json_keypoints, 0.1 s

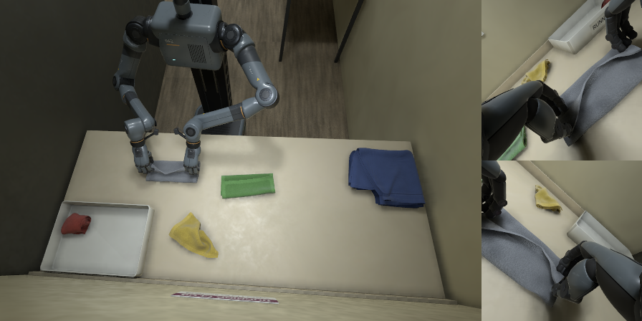R 594 -137 47, -1 1 -100, 98 19 -1, 25, tips 17 26 124, 25 68 125, 6 68 124, -14 68 121. L 565 70 43, -1 0 -100, -100 2 1, 25, tips 17 -26 124, 25 -67 125, 6 -68 125, -14 -68 121. Base. Camera 970 420 1196, -37 -10 -92, -16 99 -4
{"right": {"points": [595.4, -137.7, 166.7, 572.0, -141.2, 46.9, 616.3, -132.6, 46.5], "thumb": [17.0, 26.2, 123.7], "index": [25.4, 67.8, 124.6], "middle": [5.6, 67.8, 124.4], "ring": [-14.5, 67.9, 121.0]}, "left": {"points": [566.2, 69.4, 163.2, 542.3, 70.5, 43.5, 587.5, 69.5, 43.0], "thumb": [16.6, -25.9, 123.8], "index": [25.4, -67.3, 124.8], "middle": [5.6, -67.9, 124.8], "ring": [-14.5, -68.0, 121.2]}, "base": [0.0, 0.0, 0.000]}

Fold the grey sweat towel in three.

{"right": {"points": [578.5, -140.0, 163.4, 570.2, -139.7, 41.5, 615.3, -131.0, 47.2], "thumb": [17.0, 25.9, 123.6], "index": [25.3, 68.0, 124.5], "middle": [5.6, 68.0, 124.4], "ring": [-14.4, 68.0, 120.9]}, "left": {"points": [549.6, 68.4, 160.0, 541.7, 69.2, 38.1, 586.5, 68.2, 43.6], "thumb": [16.9, -25.8, 123.7], "index": [25.4, -68.3, 124.8], "middle": [5.6, -68.1, 124.8], "ring": [-14.4, -68.1, 121.2]}}
